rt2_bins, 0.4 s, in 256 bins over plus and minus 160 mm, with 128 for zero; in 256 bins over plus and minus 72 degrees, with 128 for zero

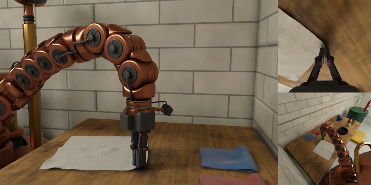R 580 314 27, -1 0 -100, 99 10 -1, 2. Camera 1121 -24 297, -84 52 -15, 53 85 0

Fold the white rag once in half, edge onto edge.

0 81 160 140 128 128 78 255
